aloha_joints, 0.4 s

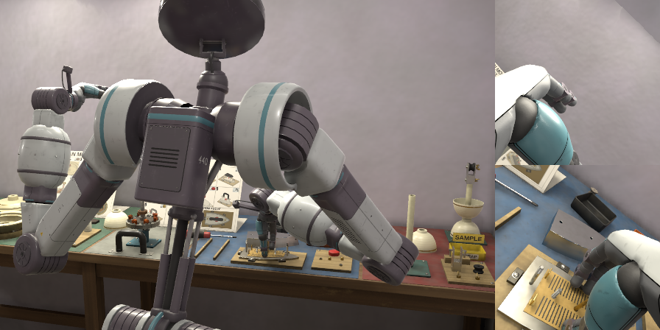R joints 57 27 -67 119 14 -87 59, 564 65 40, 0 -1 -100, 97 23 0, 47, tips 21 26 153, 33 92 154, 9 93 154. L joints 10 34 78 142 76 -76 78, 377 544 560, 84 -52 -14, -54 -83 -11, 119, tips 21 13 152, 30 -130 154, 6 -130 154. Torso joints 505. Base. Camera -996 -633 677, 88 43 -20, 44 -90 0
[0.179, 0.595, 1.362, 2.484, 1.325, -1.329, 1.369, 1.00, 0.021, 0.013, 0.152, 0.030, -0.130, 0.154, 0.006, -0.130, 0.154, 0.998, 0.463, -1.177, 2.075, 0.237, -1.525, 1.038, 0.39, 0.021, 0.026, 0.153, 0.033, 0.092, 0.154, 0.009, 0.093, 0.154, 0.505, 0.000, 0.000, 0.000]

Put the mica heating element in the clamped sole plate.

[0.179, 0.595, 1.362, 2.484, 1.325, -1.329, 1.369, 1.00, 0.021, 0.013, 0.152, 0.030, -0.130, 0.154, 0.006, -0.130, 0.154, 0.998, 0.464, -1.178, 2.075, 0.236, -1.524, 1.038, 0.54, 0.021, 0.014, 0.153, 0.033, 0.100, 0.155, 0.009, 0.100, 0.154, 0.505, 0.000, 0.000, 0.000]
